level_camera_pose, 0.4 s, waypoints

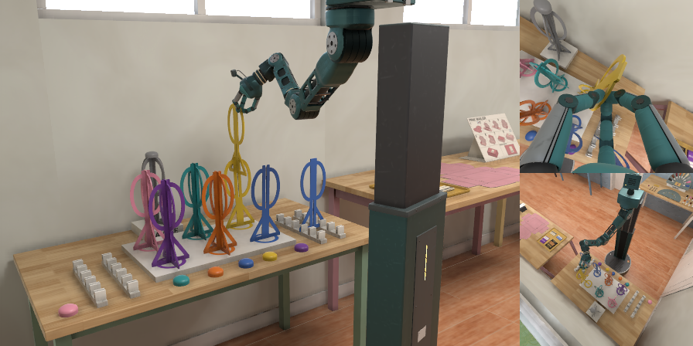R -78 177 1939, -39 76 52, 82 3 57, 0, tips 0 -11 152, 5 3 149, -6 3 149. Base. Camera 1416, -1 22 98, 100 2 0
R480544735461576552582503557000t500500500i500500500m500500500 B500500500

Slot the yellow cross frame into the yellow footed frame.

R481584734461576552582503557026t500528481i474485477m525485478
